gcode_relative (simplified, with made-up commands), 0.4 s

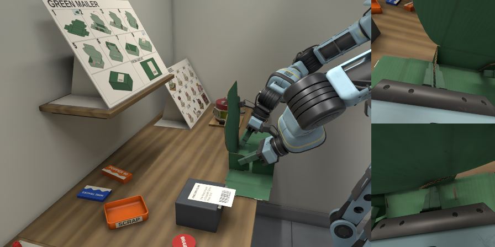R 473 -85 778, 42 15 -89, 2 -99 -16, 0. L 451 91 795, 83 -3 -56, -4 -100 -1, 2. Base. Camera 363 966 1286, 29 -88 -38, -95 -31 -2

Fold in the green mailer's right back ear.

T1 G91 G1 X-39.7 Y-31.0 Z30.5
T2 G91 G1 X0.0 Y0.0 Z0.0 A0.0 B0.0 C0.0 S0.0
